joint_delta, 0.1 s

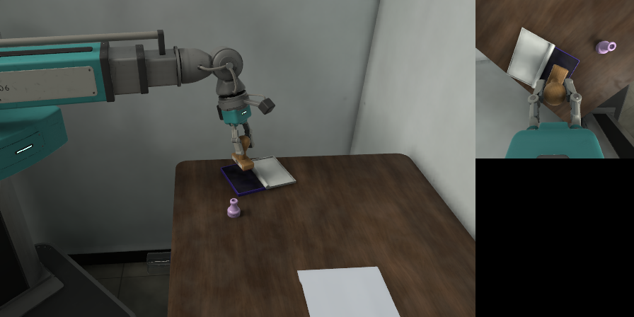R joints -53 48 45 -14 -79 51, 453 461 96, 31 1 -95, 5 -100 0, 29. Torso joints 542. Camera 960 -188 610, -53 65 -55, 77 64 2

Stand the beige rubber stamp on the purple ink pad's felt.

R501500500500500500490 T493
